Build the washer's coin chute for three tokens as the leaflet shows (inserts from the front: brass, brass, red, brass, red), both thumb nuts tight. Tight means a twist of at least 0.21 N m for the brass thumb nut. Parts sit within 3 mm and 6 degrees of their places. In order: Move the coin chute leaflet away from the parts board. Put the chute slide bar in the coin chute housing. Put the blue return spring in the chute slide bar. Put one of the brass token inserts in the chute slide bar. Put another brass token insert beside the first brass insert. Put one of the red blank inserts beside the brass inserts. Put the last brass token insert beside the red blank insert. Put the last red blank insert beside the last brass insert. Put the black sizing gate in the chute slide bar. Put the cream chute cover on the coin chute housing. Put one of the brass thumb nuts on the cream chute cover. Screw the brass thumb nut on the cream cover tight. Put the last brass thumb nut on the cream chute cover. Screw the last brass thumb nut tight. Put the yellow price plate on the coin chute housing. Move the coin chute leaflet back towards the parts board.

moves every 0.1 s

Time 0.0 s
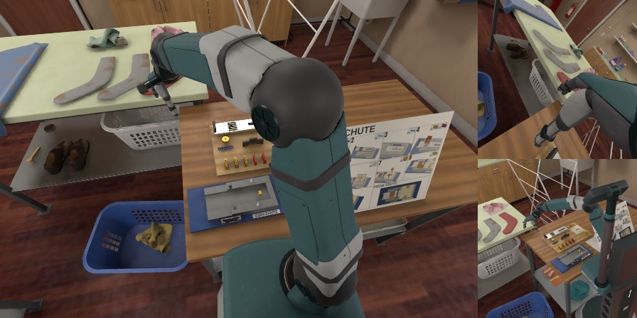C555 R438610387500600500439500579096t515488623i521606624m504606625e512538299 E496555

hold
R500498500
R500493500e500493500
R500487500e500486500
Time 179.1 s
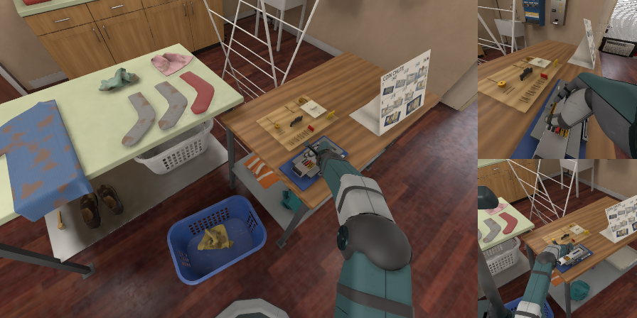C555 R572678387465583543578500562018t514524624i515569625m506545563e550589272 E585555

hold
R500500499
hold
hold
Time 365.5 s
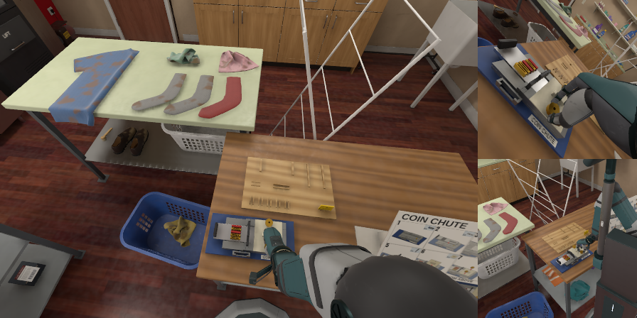C555 R521687294500600500496500600011t510527625i518561626m507545571e527548248 E585555

hold
Rt503499499i498503500
Rt501496500i500506500
Rt499496500i501505500
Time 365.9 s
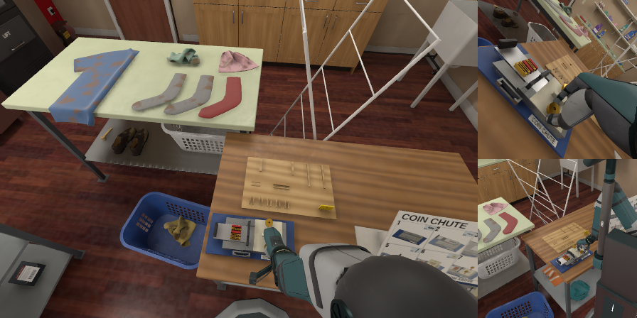C555 R521687294500600500496500600015t514525624i515565625m507545571e527548249 E585555

Rt494498500i506502500
Rt488502500i512498500
Rt486507500i514494500
Rt489509500i510492500
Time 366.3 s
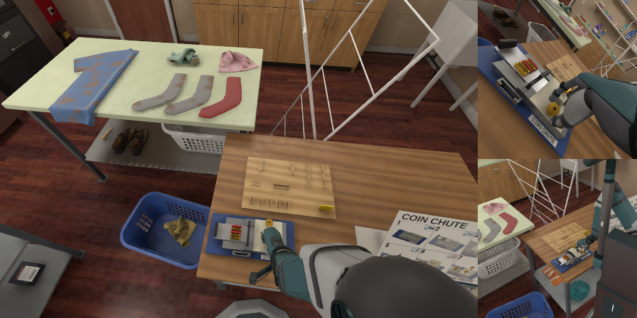C555 R521687294500600500496500600013t501527624i529563626m507545571e527548248 E585555

Rt498510500i502491499
Rt507512499i495488497
Rt511514498i492486496
R500500500t512508499i494491497
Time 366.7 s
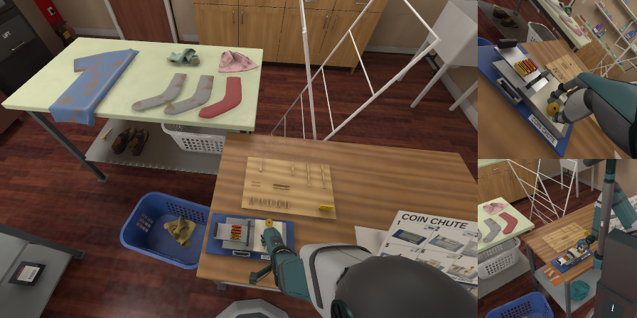C555 R521687294500600500496500600002t500534624i528556625m507545571e527548249 E585555

Rt512508499
Rt513508499i495491496
Rt513510498i495491496
Rt513511497i494491495
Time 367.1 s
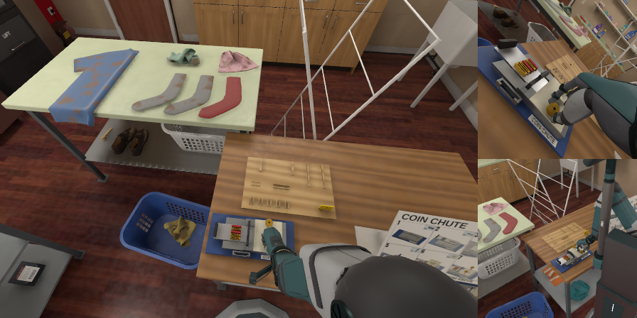C555 R521687294500600500496500600006t503530624i525558626m507545571e527548249 E585555

Rt514511496i494490495
Rt514512496i495489495
Rt513514496i496488496
hold
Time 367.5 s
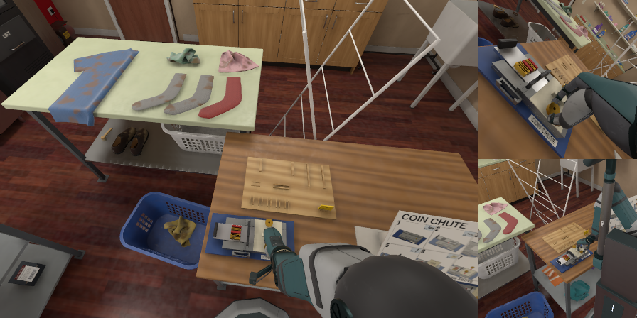C555 R521687294500600500496500600012t511527624i518562626m507545571e527548249 E585555

Rt505500500i497502500
Rt503497500i499505500
Rt501496500i499505500
Rt497497500i504503500
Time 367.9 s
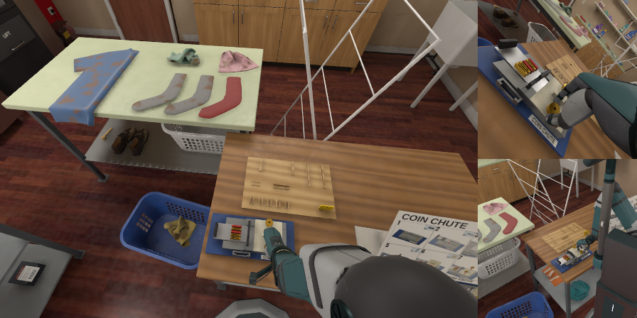C555 R521687294500600500496500600017t514524624i516567626m507545571e527548249 E585555

Rt490500500i509499500
Rt486505500i514495500
Rt486508500i512493500
Rt494509499i506492499
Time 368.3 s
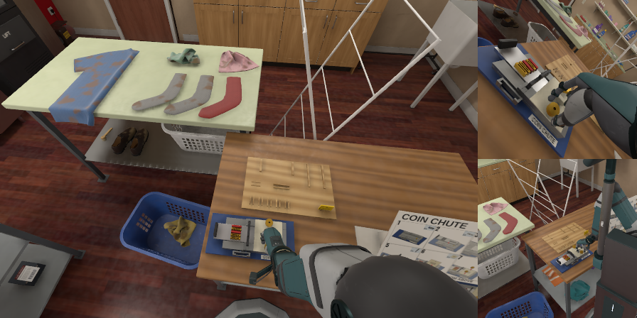C555 R521687294500600500496500600010t498528625i531562626m507545571e527548249 E585555

Rt504512499i498489498
Rt511514498i493486496
Rt513509500i493489497
hold
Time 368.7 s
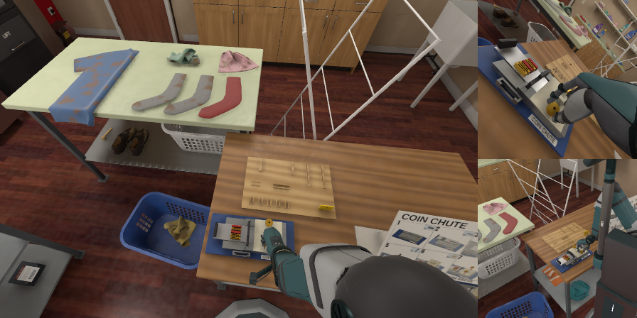C555 R521687294500600500496500600002t501533624i529556625m507545571e527548249 E585555

Rt512508499i494491496
Rt513509498i494491496
Rt513510497i493491495
Rt514511496
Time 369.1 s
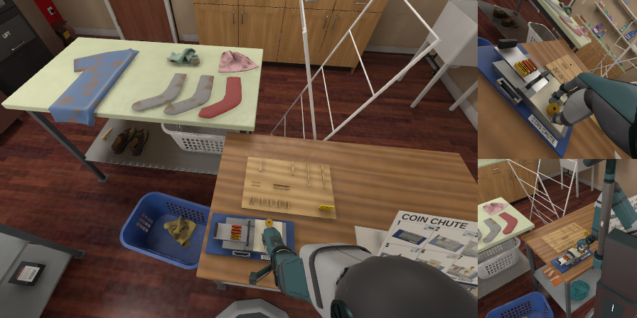C555 R521687294500600500496500600008t505529624i523560626m507545571e527548248 E585555

Ri494489495
Rt513514496
Ri496488496
Rt505500500i496501500
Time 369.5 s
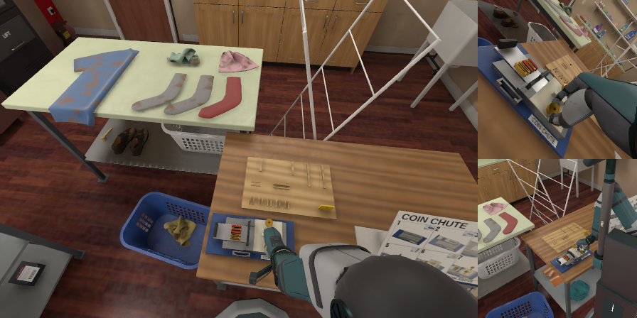C555 R521687294500600500496500600012t511527624i517562626m507545571e527548249 E585555

Rt504498500i498503500
Rt502496500i500505500
Rt499497500i502503500
Rt492499500i507501500
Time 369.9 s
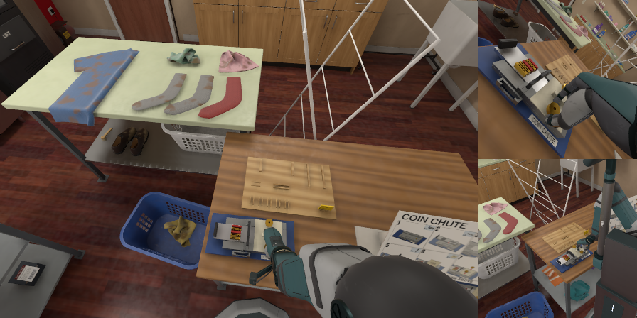C555 R521687294500600500496500600018t513523625i517567626m507545571e527548249 E585555

Rt487504500i512496500
Rt486508500i514493500
Rt491509499i509492499
Rt500510499i501491498
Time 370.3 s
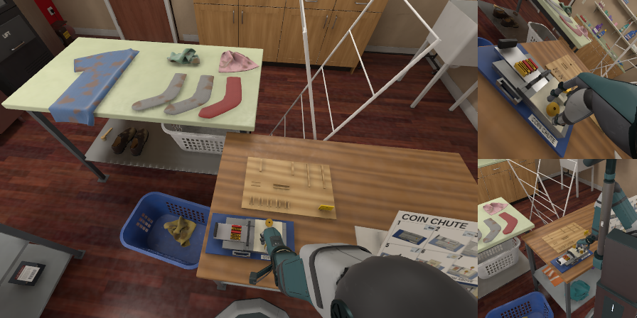C555 R521687294500600500496500600007t498530624i531560625m507545571e527548249 E585555

Rt508512499i494488497
Rt511513498i492486496
Rt512509499i494490497
Rt512509499
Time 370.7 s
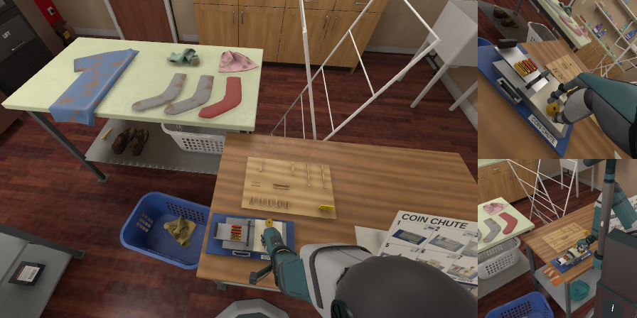C555 R521687294500600500496500600004t501532624i528557625m507545571e527548249 E585555

Rt512509499i494491496
Rt513510498
Rt514510497i493491495
Rt515512496i494490495
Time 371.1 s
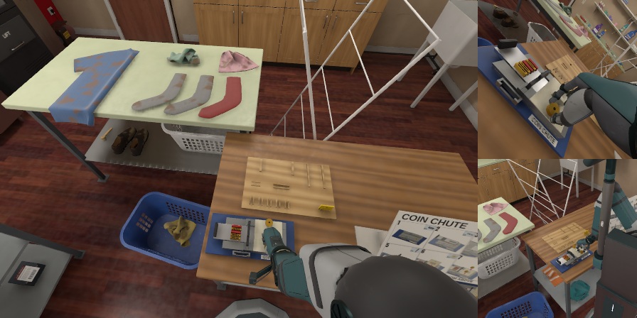C555 R521687294500600500496500600009t505529624i523560626m507545571e527548248 E585555

Ri494489495
Rt513514496
Ri498487496
Rt504499500i497502500
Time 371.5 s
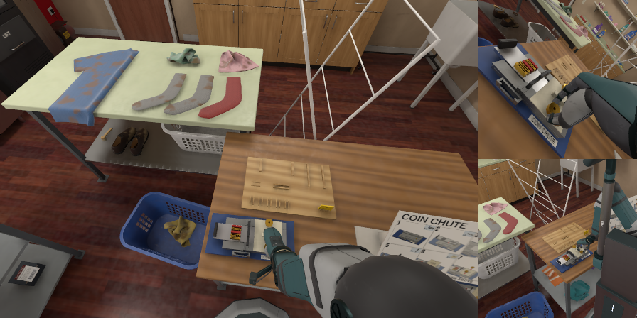C555 R521687294500600500496500600013t513526625i516563626m507545571e527548249 E585555

Rt502497500i498505500
Rt500496500i500504500
Rt495498500i505502500
Rt489502500i511498500
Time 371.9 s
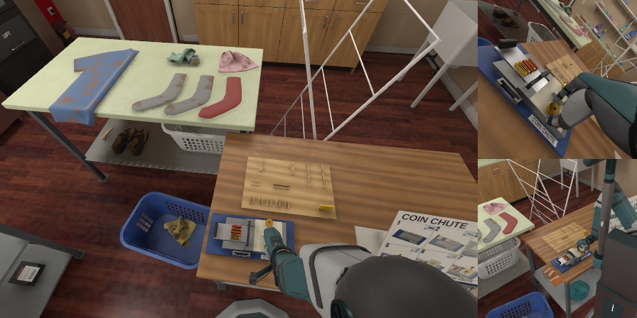C555 R521687294500600500496500600018t511523625i518567626m507545571e527548249 E585555

Rt485506500i514494500
Rt488508500i512493500
Rt496509499i504491499
Rt506512499i496489498
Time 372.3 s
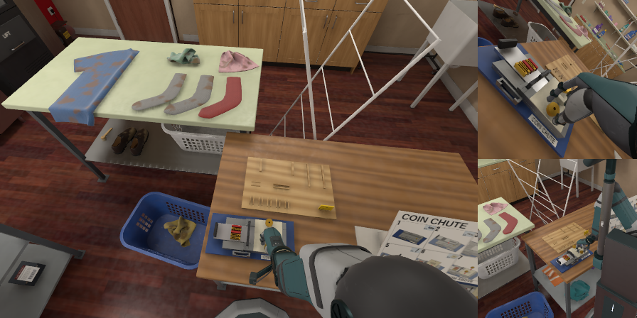C555 R521687294500600500496500600005t498532624i531558625m507545571e527548249 E585555

Rt511514498i492486496
R500500500t513509500i493490497
Rt512509499
Rt513509499
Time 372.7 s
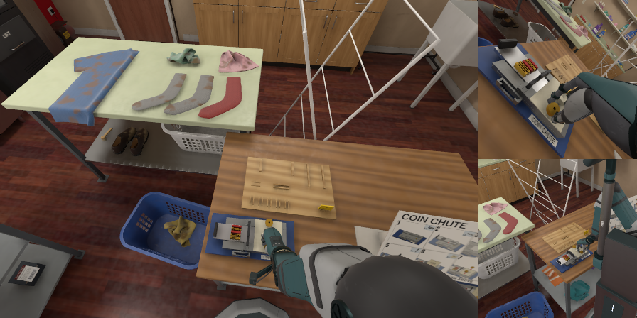C555 R521687294500600500496500600005t501531625i527558626m507545571e527548249 E585555

Rt513510498i495490496
Rt514511497i494490495
Rt514512496i493490494
Ri494489495
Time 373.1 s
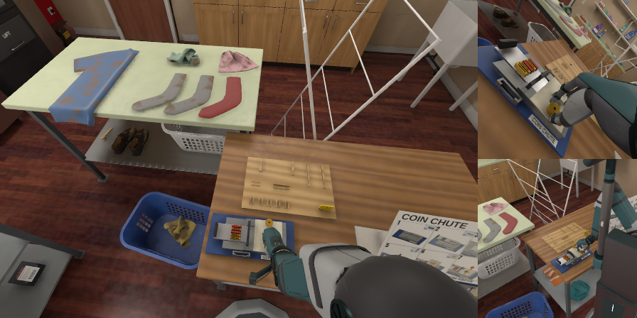C555 R521687294500600500496500600011t508527625i521561626m507545571e527548249 E585555

Rt512515495i495488495
hold
Rt504501499i497501500
Rt501498500i498503500
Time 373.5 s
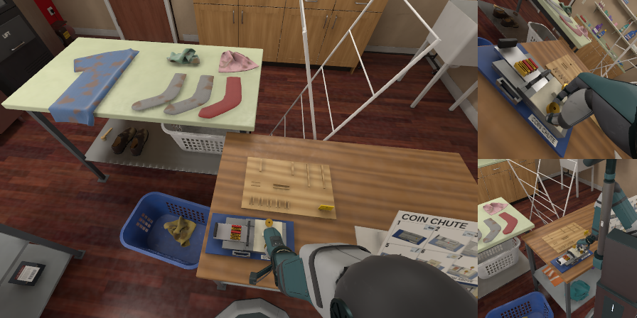C555 R521687294500600500496500600014t514525624i516564626m507545571e527548249 E585555

Rt500496500i499505500
R500500500t498498500i503503500
Rt492500500i509500500
Rt486505500i513495500
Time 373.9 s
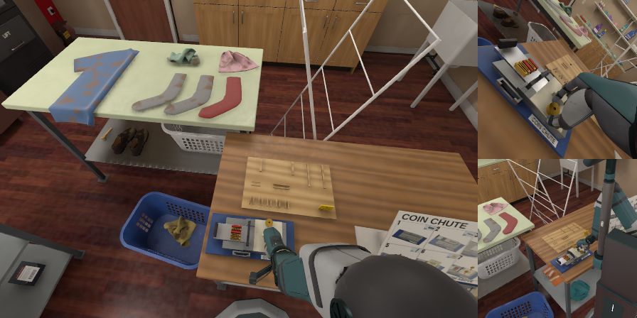C555 R521687294500600500496500600018t509523624i521567626m507545571e527548249 E585555

Rt486508500i513493500
Rt492509499i507492499
Rt502511499i499490498
Rt509513499i493487497
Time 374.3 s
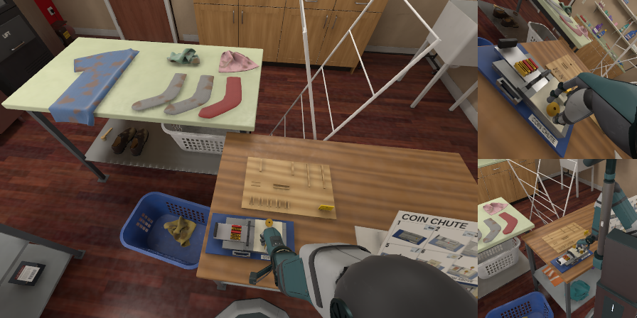C555 R521687294500600500496500600003t499532624i529556625m507545571e527548249 E585555

Rt512513498i493487496
Rt513509499i495491497
Ri495491496
Rt514509499i494492496
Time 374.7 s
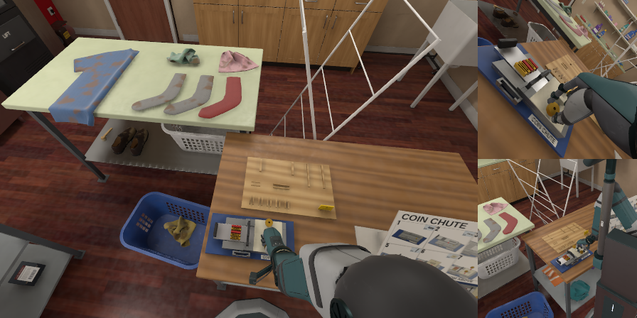C555 R521687294500600500496500600004t501532624i528556625m507545571e527548249 E585555

Rt513510498i493491496
Rt514511497
Rt513512496i494490495
Rt513514496
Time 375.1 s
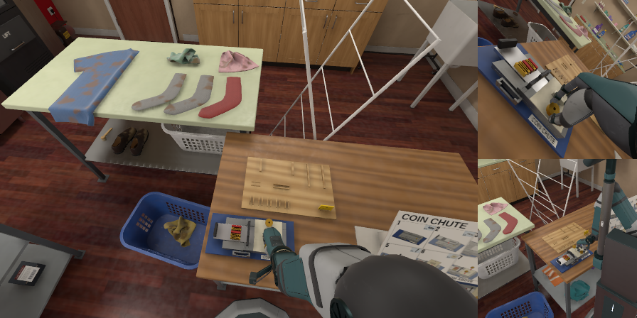C555 R521687294500600500496500600010t508527624i520561626m507545571e527548249 E585555

Ri496488496
hold
Rt503498499i497503500
Rt501495500i499505500
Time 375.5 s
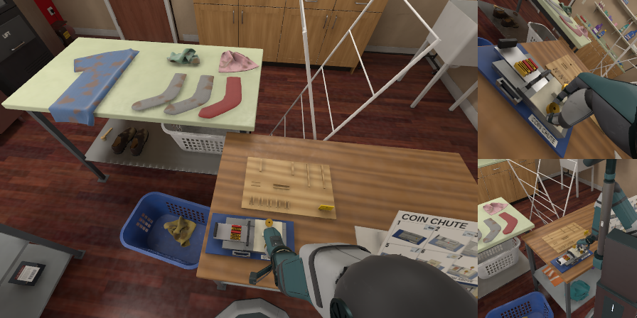C555 R521687294500600500496500600014t513526624i515564626m507545571e527548249 E585555

Ri501505500
Rt494499500i506502500
Rt488503500i512498500
Rt485507500i514494500
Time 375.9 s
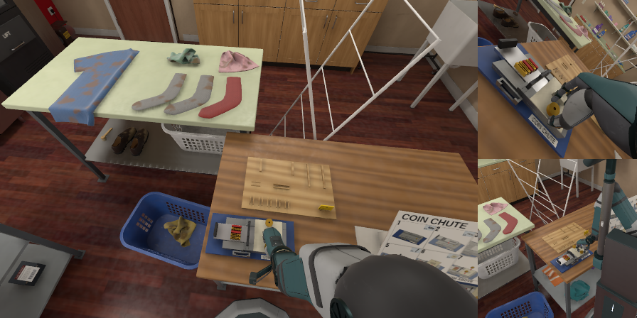C555 R521687294500600500496500600017t508524624i521566626m507545571e527548249 E585555

Rt490508500i510492500
Rt498510500i502491499
Rt507512499i495488497
Rt511514498i492486495
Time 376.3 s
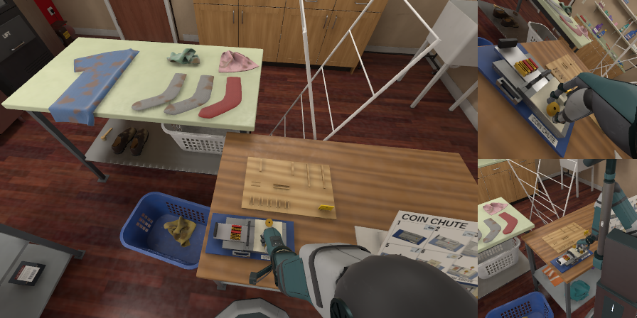C555 R521687294500600500496500600002t500533625i529556625m507545571e527548249 E585555

Rt512509499i494491497
Rt512508499
Rt513508498i495491496
Rt513510498i495491496
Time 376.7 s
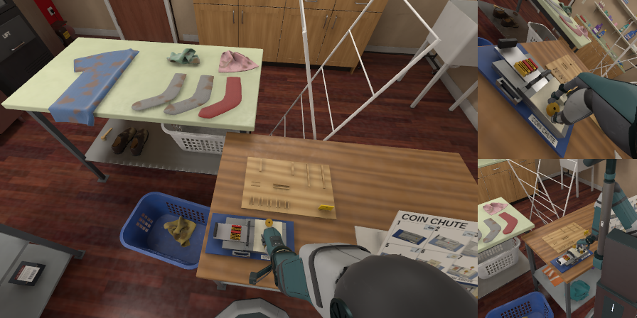C555 R521687294500600500496500600006t503531624i526557625m507545571e527548249 E585555

Rt513511497i494491495
Rt514512496i494491495
Ri494490496
Rt512514496
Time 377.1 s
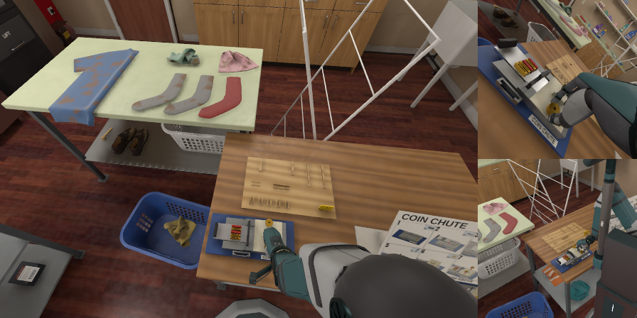C555 R521687294500600500496500600011t509527624i519561625m507545571e527548249 E585555

Ri497488496
Rt504499500i497502500
Rt502496500i498505500
Ri500505500
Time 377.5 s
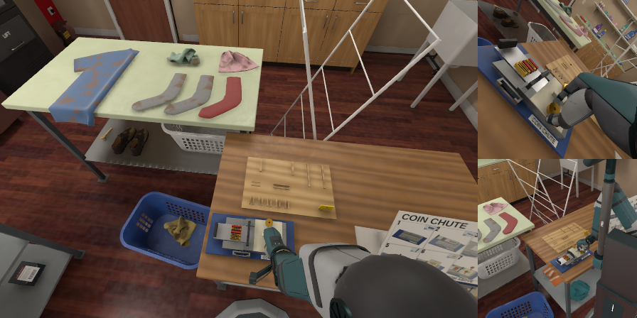C555 R521687294500600500496500600016t513524625i515565626m507545571e527548249 E585555

Rt497498500i504503500
Rt491501500i510499500
Rt486505500i514495500
Rt486508500i512493500
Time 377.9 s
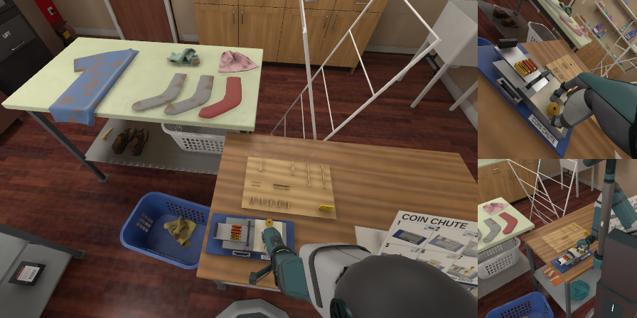C555 R521687294500600500496500600014t502526625i527564626m507545571e527548249 E585555

Rt494509499i506492499
Rt504511499i498489498
Rt511514498i493486496
Rt513509500i493489497
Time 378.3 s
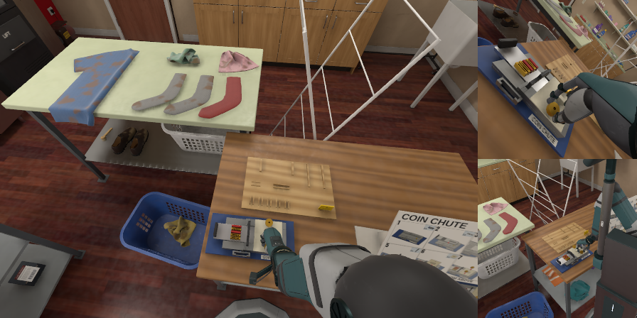C555 R521687294500600500496500600002t500533624i529556625m507545571e527548249 E585555

Rt512508499
Rt512508499i494491497
Rt513509498i494491496
Rt513510497i493491495
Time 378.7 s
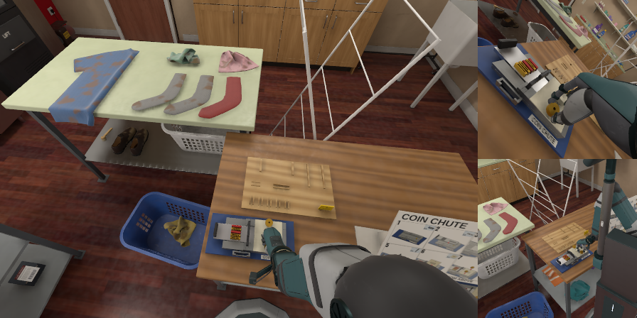C555 R521687294500600500496500600006t503530624i526558626m507545571e527548249 E585555

Rt514511497
Rt514513496i494490495
Rt513514496
Rt512515496i496488496
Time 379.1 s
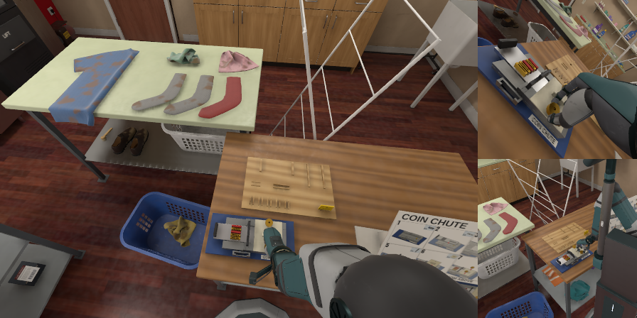C555 R521687294500600500496500600012t510527624i518562626m507545571e527548249 E585555

Rt505500500i496501500
Rt504498500i498503500
Rt502496500i500505500
Rt499497500i502503500
